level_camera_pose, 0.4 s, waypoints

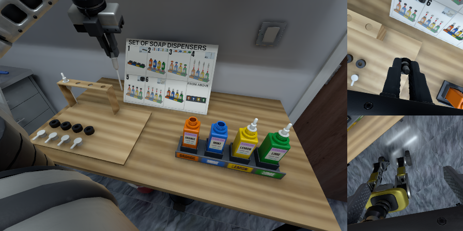R 331 25 5, 0 100 0, 80 0 -60, 110. L -186 161 468, 1 94 34, 100 1 -5, 13. Base. Head 37 42. Camera 469, 0 67 74, 100 0 0
R583506251500600500580500440110 L454540367501594534600501495013 B500500500 E500500

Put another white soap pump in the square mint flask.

L488540351514594532591501458000 E499499
